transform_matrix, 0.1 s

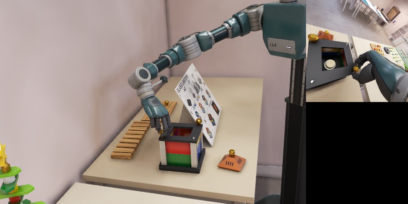R 667 -61 162, 0 1 -100, -3 100 1, 17, tips 15 32 124, 24 64 125, 5 63 124, -9 40 62, -21 39 56. Base. Camera 1222 892 714, -45 -81 -36, -85 51 -9
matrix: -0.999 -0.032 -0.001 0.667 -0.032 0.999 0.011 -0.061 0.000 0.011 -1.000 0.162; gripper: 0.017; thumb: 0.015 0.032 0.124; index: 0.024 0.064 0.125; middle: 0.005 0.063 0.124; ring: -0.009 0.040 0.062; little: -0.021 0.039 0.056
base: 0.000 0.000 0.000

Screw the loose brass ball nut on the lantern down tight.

matrix: -0.999 0.038 0.007 0.667 0.038 0.999 0.003 -0.061 -0.007 0.003 -1.000 0.162; gripper: 0.002; thumb: 0.017 0.053 0.116; index: 0.022 0.055 0.122; middle: 0.005 0.054 0.121; ring: -0.009 0.040 0.059; little: -0.021 0.039 0.055
